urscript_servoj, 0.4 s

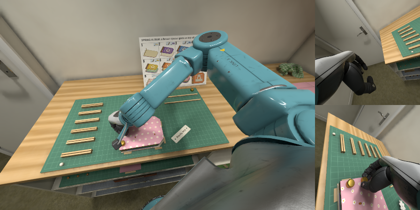R joints 106 34 -109 133 44 -73 94, 434 -74 58, -1 1 -100, 96 28 0, 12, tips 14 33 124, 24 59 126, 7 60 125. L joints 69 111 -23 125 105 -78 26, 362 417 308, 0 0 -100, -100 0 0, 13, tips 17 -27 107, 17 -67 108, 6 -44 74. Torso joints 236. Base. Head -37 47. Camera 161 -48 470, 54 -41 -73, -60 -80 0
servoj([1.8512, 0.5987, -1.9054, 2.3166, 0.7649, -1.2804, 1.6331]) # right
rq_move(224) # right
set_thumb([0.014, 0.033, 0.124]) # right
set_index([0.024, 0.059, 0.126]) # right
set_middle([0.007, 0.060, 0.125]) # right
servoj([1.2010, 1.9300, -0.4083, 2.1873, 1.8367, -1.3639, 0.4542]) # left
rq_move(220) # left
set_thumb([0.017, -0.027, 0.107]) # left
set_index([0.017, -0.067, 0.108]) # left
set_middle([0.006, -0.044, 0.074]) # left
set_torso([0.236])
set_base([0.000, 0.000, 0.0000])
set_head([-0.6441, 0.8213])

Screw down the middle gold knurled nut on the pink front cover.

servoj([1.8499, 0.2644, -1.8698, 2.1142, 1.0965, -1.7917, 2.4661]) # right
rq_move(255) # right
set_thumb([0.017, 0.048, 0.119]) # right
set_index([0.022, 0.051, 0.123]) # right
set_middle([0.006, 0.053, 0.123]) # right
servoj([1.2035, 1.9304, -0.4123, 2.1867, 1.8369, -1.3629, 0.4524]) # left
set_index([0.018, -0.067, 0.108]) # left
set_base([0.000, 0.000, -0.0005])
